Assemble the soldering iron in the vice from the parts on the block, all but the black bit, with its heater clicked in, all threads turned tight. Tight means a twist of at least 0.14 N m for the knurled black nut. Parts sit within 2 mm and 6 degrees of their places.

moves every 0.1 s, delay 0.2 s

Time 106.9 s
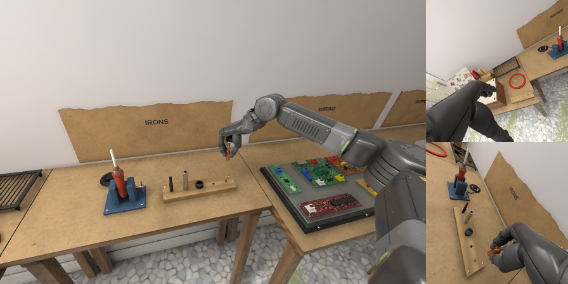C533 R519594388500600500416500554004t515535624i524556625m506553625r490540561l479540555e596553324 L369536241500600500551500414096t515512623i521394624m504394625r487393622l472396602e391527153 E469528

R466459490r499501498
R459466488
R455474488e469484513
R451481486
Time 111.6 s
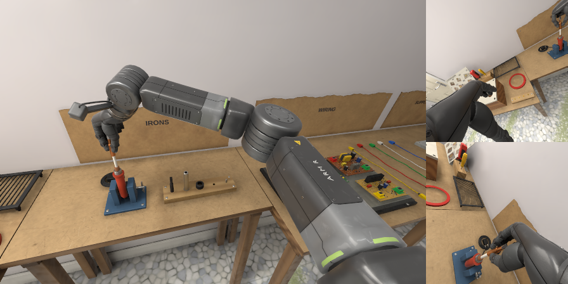C533 R433576364496600503416495554004t516535624i524556626m507553625r490542558l478541553e533543336 L369537241500600500551500414096t515512623i521394624m504394625r487393622l472396602e391528153 E469528

R501505500
R501505500
R502504500
R502504500
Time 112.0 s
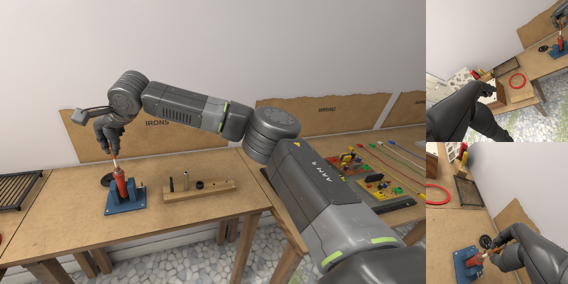C533 R433578364496600503416495554004t516535624i524556626m507553625r490542558l478541553e533544336 L369537241500600500551500414096t515512623i521394624m504394625r487393622l472396602e391528153 E469528

R502504500
hold
R501499500
hold
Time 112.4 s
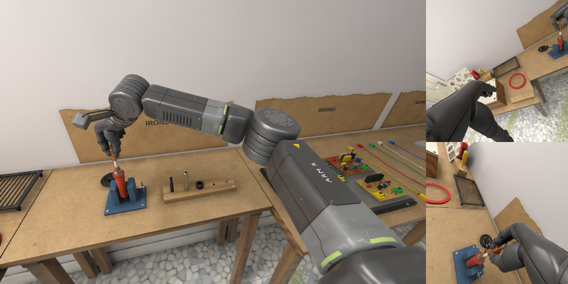C533 R433580364496600504416495554004t516535624i524556626m507553625r490542558l478541553e533545337 L369537241500600500551500414096t515512623i521394624m504394625r487393622l472396602e391528154 E469528

hold
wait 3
R502499500500498500500t500505499r500501499l500500499
R502499500500497500500t500502499i500498499m500499499
R502499500500497500500t500499500i500501500m500501500r500499500l500500501
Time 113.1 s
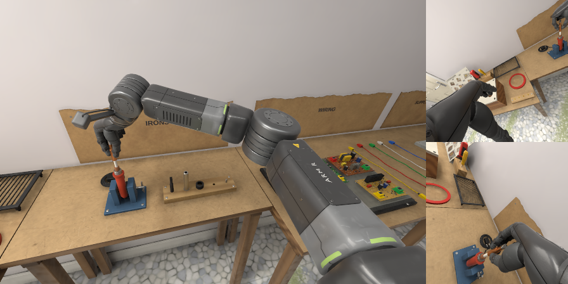C533 R433580364496600503416495554004t516535624i524556626m507553625r490542558l478541553e533545337 L369537241500600500551500414096t515512623i521394624m504394625r487393622l472396602e391528154 E469528

R501498500r500499501l500500501
R501493499t500498500i500502500m500502500
R501484499500501501500t500498500i500502500m500503500
R501470499t500496500i500504500m500504500
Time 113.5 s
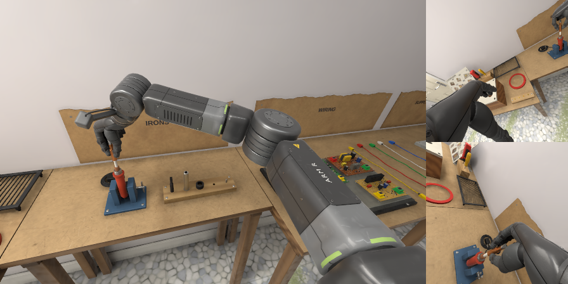C533 R433580364496600503414495551006t516534624i524557626m507554625r490541558l478541553e533546337 L369537241500600500551500414096t515512623i521394624m504394625r487393622l472396602e391528153 E469528

R503459500500502500500t500491500i500510500m500513500r500500502l501499502
R509453501t500486500i500514500m500517500r500499504l501498503
R517460503500502500500t500489500i500512500m500515500r500500504l500499502
R529486507t500495500r500500504l500500502e523491503
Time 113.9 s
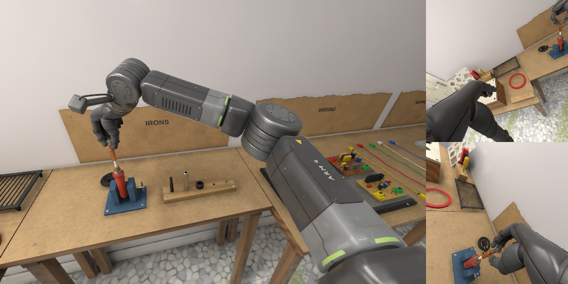C533 R433572364495600503415494552013t516531624i524560626m507557625r490541558l478541553e532541336 L369537241500600500551500414096t515512623i521394624m504394625r487393622l472396602e391528153 E469528

R539511511499501499500l500500502e536505506
R545528513r500500502
R543530512499500499500r500500502l501500502
R542531510
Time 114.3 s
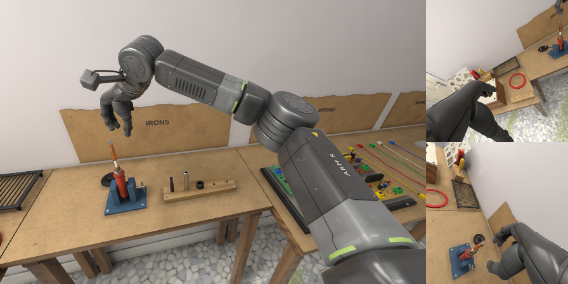C533 R444563367496600503416495554039t515520624i524574626m507574625r490541564l478540557e541537337 L369537241500600500551500414096t515512623i521394624m504394625r487393622l472396602e391528154 E469528

R541530510499500499500r500499501l501500502
R541532510r500499501
R540533511499500499500
R538537510e534515494
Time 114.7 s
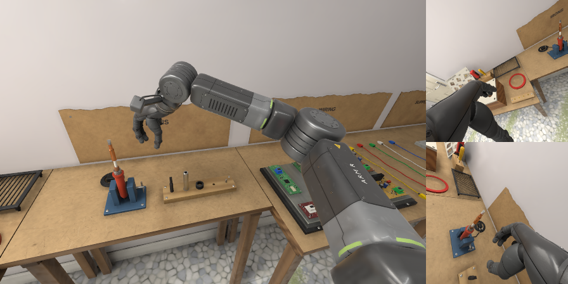C533 R461575371497600502416497555039t516520624i524574626m507574625r490541566l479539559e557546338 L369537241500600500551500414096t515512623i521394624m504394625r487393622l472396602e391528153 E469528

R535538509499500499500
R530539507
R524538506499500499500
R516530505
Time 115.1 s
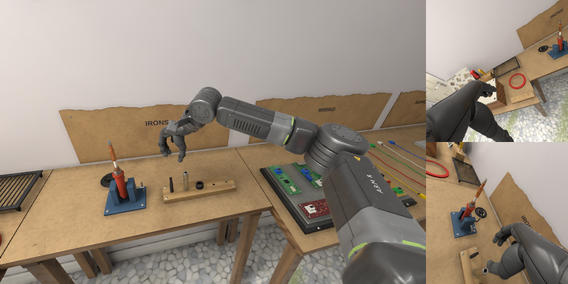C533 R474589375498600501416498555039t516520624i524574626m507574625r490540566l479539560e570553336 L369537241500600500551500414096t515512623i521394624m504394625r487393622l472396602e391528153 E469528

R509520503500500499500
R503508501
hold
hold
